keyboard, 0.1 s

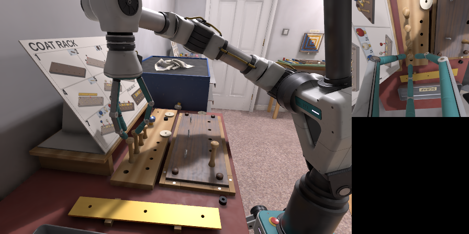R -117 243 428, 0 100 0, 73 0 -69, 30, tips 0 -21 199, 19 11 199, -19 11 199. Base. Camera 362, 1 42 91, 100 -3 0

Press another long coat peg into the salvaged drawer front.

> f2
